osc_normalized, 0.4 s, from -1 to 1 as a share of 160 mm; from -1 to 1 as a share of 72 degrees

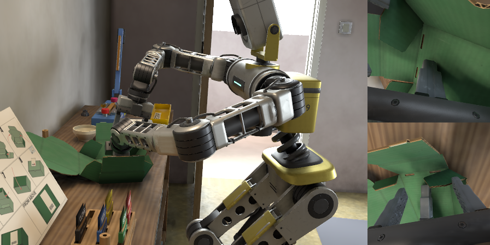R 439 -97 791, 25 6 -97, -96 -7 -26, 73. L 470 -52 723, 8 -74 -67, -3 67 -75, 0. Base. Camera 503 1254 1203, -18 -95 -26, -98 17 5

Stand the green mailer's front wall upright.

[0.196, 0.027, -0.003, 0.006, -0.118, 0.000, -0.32, -0.001, 0.000, 0.013, 0.000, 0.000, 0.000, 1.00, 0.000, 0.000, 0.000]
